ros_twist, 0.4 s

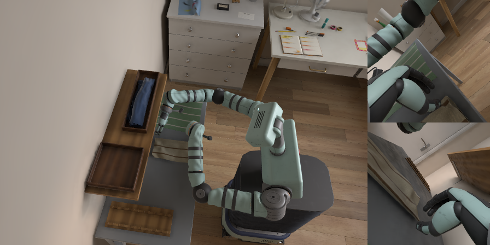R 695 -141 842, 25 39 -89, 14 89 43, 23, tips 13 22 105, 18 57 105, 3 57 105. L 496 -135 841, 0 14 -99, -5 99 14, 22, tips 13 -22 104, 18 -57 105, 4 -57 105. Base. Camera 522 623 2111, 3 -55 -83, -99 -11 4

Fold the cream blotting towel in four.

right_twist: {linear: {x: -0.033, y: -0.001, z: 0.017}, angular: {x: -0.08, y: 0.20, z: -0.41}}
right_gripper: {position: 0.033}
right_thumb: {thumb_x: 0.001, thumb_y: -0.012, thumb_z: 0.000}
right_index: {index_x: 0.000, index_y: 0.013, index_z: -0.001}
right_middle: {middle_x: 0.000, middle_y: 0.011, middle_z: 0.000}
left_twist: {linear: {x: 0.027, y: 0.056, z: 0.024}, angular: {x: -0.15, y: 0.05, z: 0.44}}
left_gripper: {position: 0.033}
left_thumb: {thumb_x: 0.000, thumb_y: 0.011, thumb_z: -0.001}
left_index: {index_x: 0.000, index_y: -0.015, index_z: 0.000}
left_middle: {middle_x: 0.000, middle_y: -0.015, middle_z: 0.000}
cmd_vel: {linear: {x: 0.000, y: 0.000}, angular: {z: 0.000}}
